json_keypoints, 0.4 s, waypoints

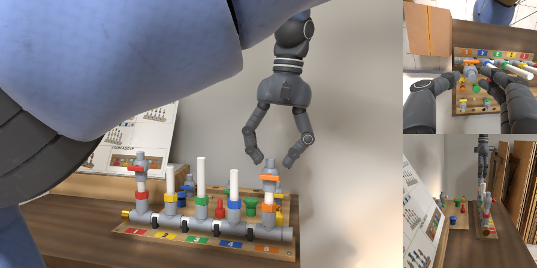R 611 -265 1027, -4 12 -99, -26 96 13, 40, tips 0 -31 177, 15 31 178, -15 30 178. Camera -35 -471 1168, 85 51 -14, 51 -86 -1
{"arm": {"points": [615.9, -279.8, 1146.4, 618.7, -293.7, 1023.5, 603.2, -236.6, 1031.2], "thumb": [0.0, -31.3, 176.6], "index": [15.2, 31.1, 178.0], "middle": [-15.2, 30.4, 177.9]}}

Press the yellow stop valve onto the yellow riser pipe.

{"arm": {"points": [649.6, -268.9, 1173.2, 652.8, -284.5, 1050.6, 637.3, -227.4, 1057.4], "thumb": [0.0, -31.8, 176.5], "index": [15.2, 31.0, 178.0], "middle": [-15.2, 31.4, 178.0]}}
